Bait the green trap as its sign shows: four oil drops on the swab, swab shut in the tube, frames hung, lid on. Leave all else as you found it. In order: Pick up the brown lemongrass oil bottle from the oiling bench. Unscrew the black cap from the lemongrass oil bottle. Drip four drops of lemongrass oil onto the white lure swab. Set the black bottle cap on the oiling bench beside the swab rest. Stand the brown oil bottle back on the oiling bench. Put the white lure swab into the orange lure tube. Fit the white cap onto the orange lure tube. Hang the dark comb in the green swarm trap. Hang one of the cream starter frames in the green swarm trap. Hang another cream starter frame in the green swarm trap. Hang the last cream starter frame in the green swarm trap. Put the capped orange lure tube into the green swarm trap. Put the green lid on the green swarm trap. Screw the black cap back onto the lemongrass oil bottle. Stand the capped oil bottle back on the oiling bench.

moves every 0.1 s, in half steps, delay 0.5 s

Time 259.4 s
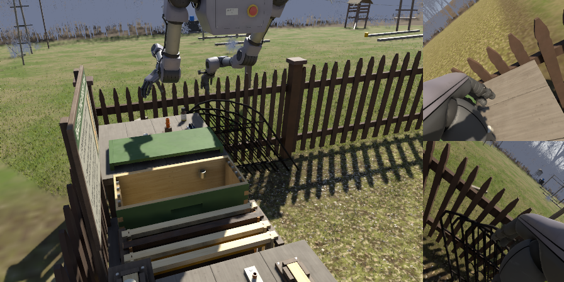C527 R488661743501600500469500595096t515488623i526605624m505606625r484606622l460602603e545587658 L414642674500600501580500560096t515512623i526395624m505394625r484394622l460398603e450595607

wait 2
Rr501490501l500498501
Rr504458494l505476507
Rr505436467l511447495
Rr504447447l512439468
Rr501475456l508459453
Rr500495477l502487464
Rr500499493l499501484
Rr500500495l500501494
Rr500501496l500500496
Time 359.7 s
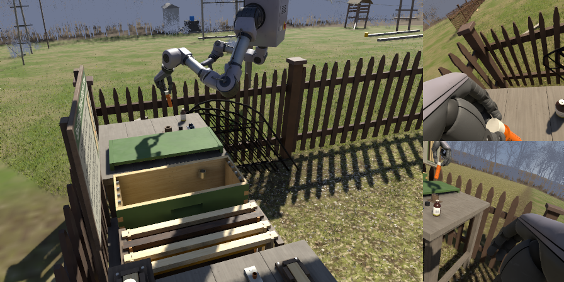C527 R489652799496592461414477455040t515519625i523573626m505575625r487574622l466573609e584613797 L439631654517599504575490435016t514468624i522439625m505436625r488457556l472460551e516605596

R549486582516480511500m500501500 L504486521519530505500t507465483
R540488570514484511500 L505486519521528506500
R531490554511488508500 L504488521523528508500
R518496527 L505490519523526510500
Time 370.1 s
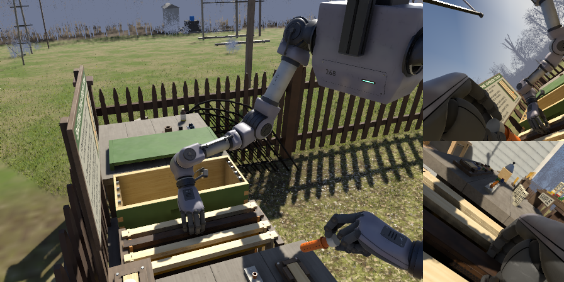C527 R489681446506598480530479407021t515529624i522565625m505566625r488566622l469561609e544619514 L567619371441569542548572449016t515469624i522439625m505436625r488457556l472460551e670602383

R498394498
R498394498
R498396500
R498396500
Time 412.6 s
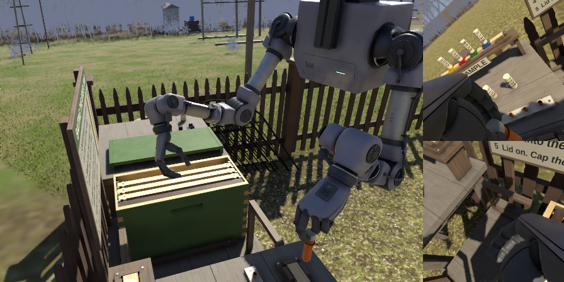C527 R472639478574566483437558448035t515522624i523572625m505572626r487572621l467572609e523611534 L554628392501600498585501553016t515469624i522440624m505437625r488457556l472460551e624625449

L499502504500498500500 B484430480
B484430480
B484429479
B484431479
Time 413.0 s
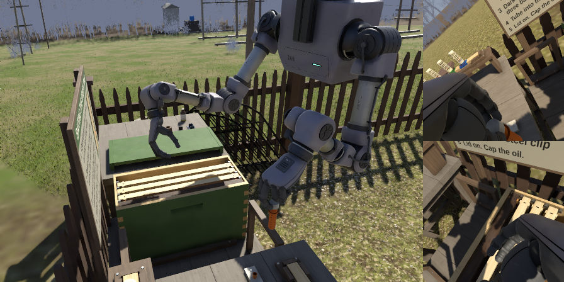C527 R460639512573566479434557451035t515522624i523572625m505572626r487572621l467572609e514611565 L537628421501600497588501548016t515469624i522440624m505437625r488457556l472460551e610625474

B484430479
B485433480
B486435481
B487438482
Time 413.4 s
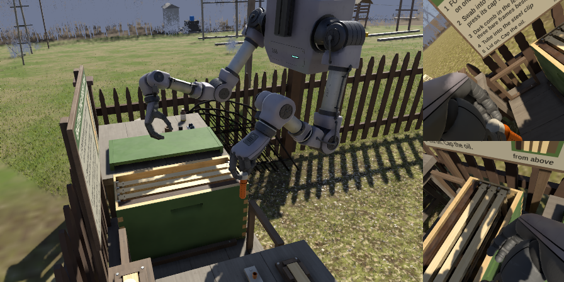C527 R449639551571566475431558456035t515522624i523572625m505572626r487572621l467572609e507611600 L520628456501600497590500543016t515469624i522440624m505437625r488457556l472460551e596625504

B487441482
B488446484
B489449485
B490455487
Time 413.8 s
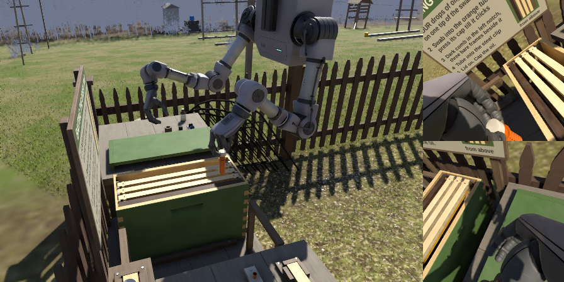C527 R440639588569566470429558460035t515522624i523572625m505572626r487572621l467572609e501611634 L506628489501600497593500538016t515469624i522440624m505437625r488457556l472460551e585625533

B491461488
B493467490
B494473492
B496480494
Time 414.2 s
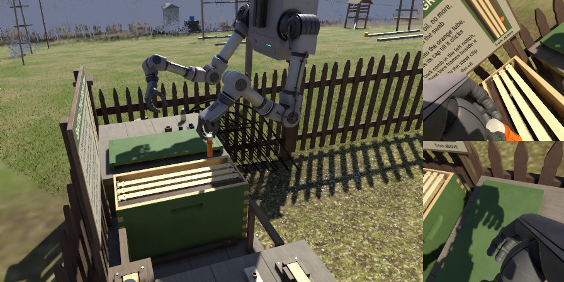C527 R435639623568566467426558464035t515522624i523572625m505572626r487572621l467572609e498611662 L494628520501600497595500533016t515469624i522440624m505437625r488457556l472460551e576625557

B497487496
B499494498
hold
hold
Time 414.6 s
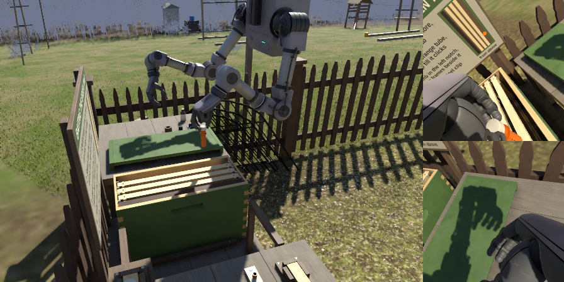C527 R433639639567566465426558466035t515522624i523572625m505572626r487572621l467572609e497611680 L490628535500600497595500530016t515469624i522440624m505437625r488457556l472460551e572625572

hold
hold
L503534496500488500500
L504570490500476502500
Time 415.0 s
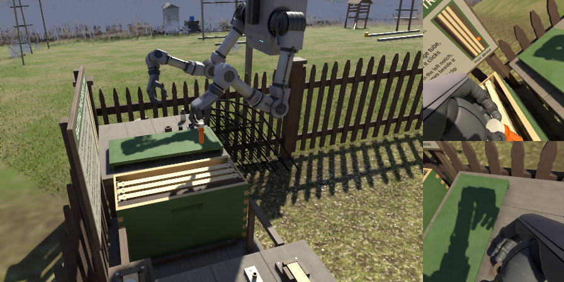C527 R432639643567566464425557467035t515522624i523572625m505572626r487572621l467572609e497611684 L488628539500600497596501529016t515469624i522440624m505437625r488457556l472460551e571625576

L505586493500470502500
L506582491498472502500
L501574494498482502500
L500564498498492500500
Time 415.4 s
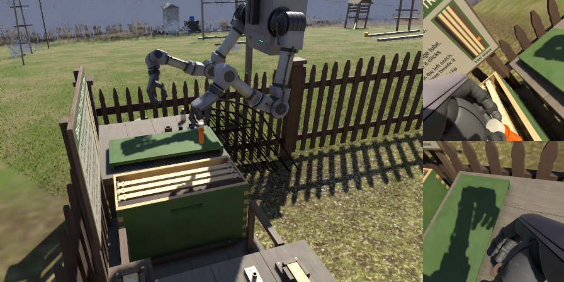C527 R432639643566566464425557467035t515522624i523572625m505572626r487572621l467572609e497611684 L489630538500600497595501533016t515469624i522440624m505437625r488457556l472460551e572625577

L502558500500496500500
L500552500
L502532498
hold
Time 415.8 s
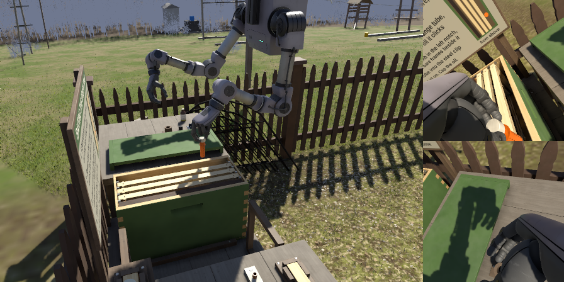C527 R432639644567566464425558467035t515522624i523572625m505572626r487572621l467572609e497611684 L489647536500600497587502549016t515469624i522440624m505437625r488457556l472460551e578626585

hold
hold
hold
hold
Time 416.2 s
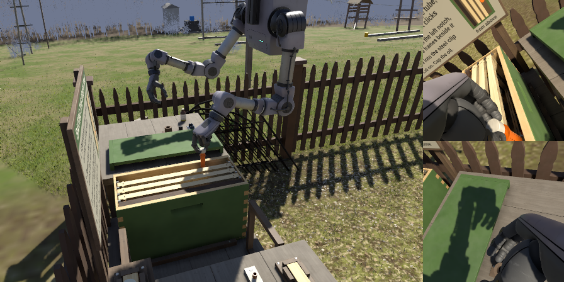C527 R432639643567566464425558467035t515522624i523572625m505572626r487572621l467572609e497611684 L490658536500600497586502551016t515469624i522440624m505437625r488457556l472460551e581627587

L496512501
L494522501
L496524501
L498520500
hold
L500504500
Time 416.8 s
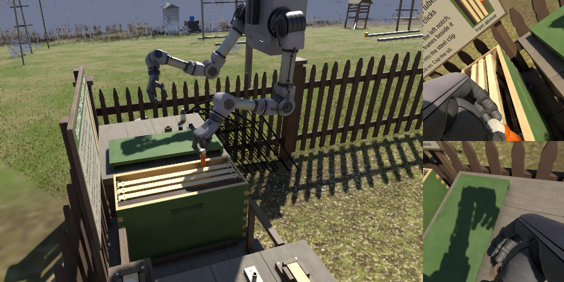C527 R432639643567566464425558467035t515522624i523572625m505572626r487572621l467572609e497611684 L490658536500600497586502551016t515469624i522440624m505437625r488457556l472460551e581627587

hold
hold
L500522500
L500542500
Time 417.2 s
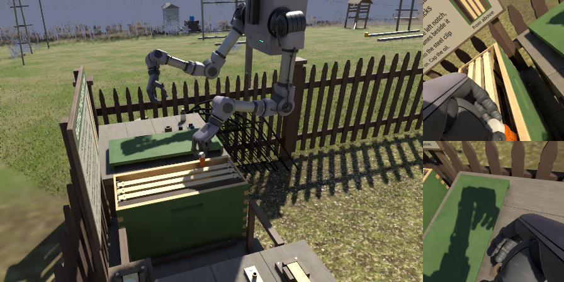C527 R432639643567566464425558467035t515522624i523572625m505572626r487572621l467572609e497611684 L489663537500600497586502551016t515469624i522440624m505437625r488457556l472460551e581627587

L500552500
L500546500t503473490i499513495m500514493
L500536500t501491498i500504499m500505498
L502524500t500501500i500499500m500499500
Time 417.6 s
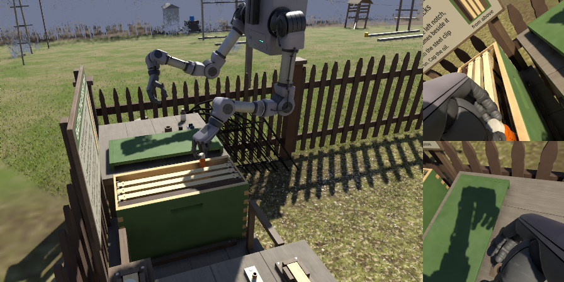C527 R432639643567566464425558467035t515522624i523572625m505572626r487572621l467572609e497611684 L489665536500600497586502551016t515469624i522440624m505437625r488457556l472460551e581627587

L502512500
Lt500500499m500499500
Li500500499m500499500
L500496500t501502500i500498500m500497500
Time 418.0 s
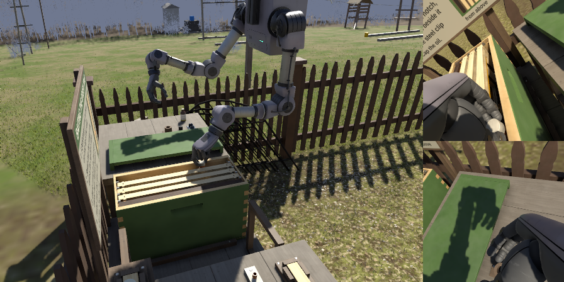C527 R432639643567566464425558467035t515522624i523572625m505572626r487572621l467572609e497611684 L489675536500600497586502551017t515470624i522439625m505437625r488457556l472460551e581627587

L500480500t501502500i500497500m500497500
L498460500498502500500t501503500i500497500
L496450499500512500500i500499500m500500499
L492448499500522500500m500501500r500501504l500501503
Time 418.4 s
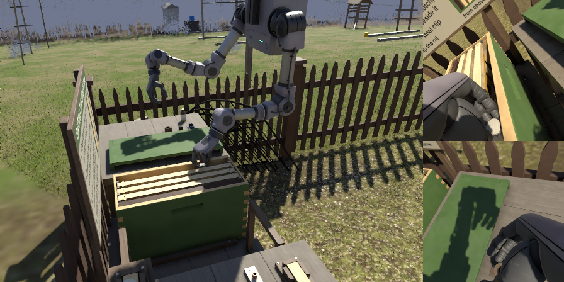C527 R432639643567566464425558467035t515522624i523572625m505572626r487572621l467572609e497611684 L489676536500600497586502551021t514472624i522437625m505434625r488457556l472460551e582627588

L491450494500528500500i500499500r500501505l501502505
L489458496500532500500t500499501i500499501r500501505l501502506
L489460496500534500500i500498501r500501505l500502505
L490464496500532500500t500499500r500501505l500501504
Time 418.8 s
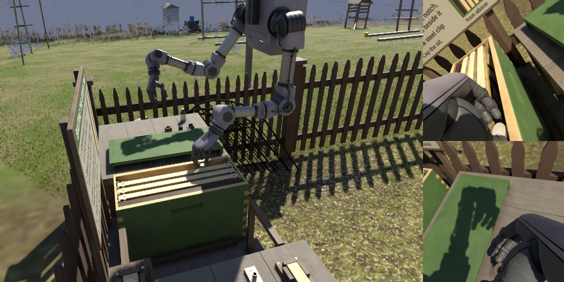C527 R432639644567566464425558467035t515522624i523572625m505572626r487572621l467572609e497611684 L488669537500600496588502548026t515474624i522434624m505432625r488457556l472460551e582627587

L494478497502520500500r500501504
Lr500501503
hold
L500500502
